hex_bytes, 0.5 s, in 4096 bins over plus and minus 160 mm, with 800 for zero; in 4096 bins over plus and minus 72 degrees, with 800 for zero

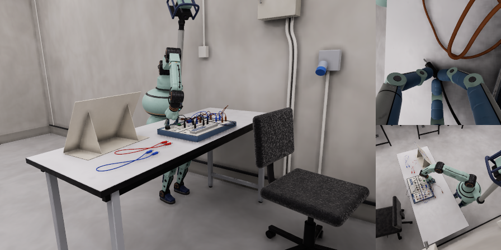R -137 411 1745, -26 82 52, 37 58 -73, 8, tips 0 -18 147, 9 2 144, -8 2 143. Base. Camera 1174, -1 23 97, 100 3 0

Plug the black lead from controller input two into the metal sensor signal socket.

8017C87B5800800800FFF800800800800800800800800800800800800
